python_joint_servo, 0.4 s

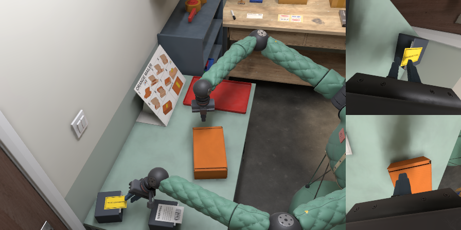R joints 113 38 -102 95 -72 91 -36, 813 -155 151, 0 0 -100, -100 -2 0, 0. L joints 102 30 -105 63 -108 52 -42, 1153 262 96, 70 5 -71, 71 5 70, 21. Torso joints 451. Base. Camera 816 922 1320, 10 -69 -72, -99 -4 -10
right.servo_j([1.973, 0.660, -1.782, 1.656, -1.261, 1.582, -0.625])
right.gripper.move(0.000)
left.servo_j([1.784, 0.517, -1.837, 1.093, -1.888, 0.906, -0.739])
left.gripper.move(0.021)
torso.move(0.451)
base.move(0.000, 0.000, 0.000)

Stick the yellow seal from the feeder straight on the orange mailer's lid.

right.servo_j([1.974, 0.661, -1.781, 1.657, -1.261, 1.582, -0.624])
left.servo_j([1.758, 0.472, -1.822, 0.988, -1.863, 0.884, -0.802])
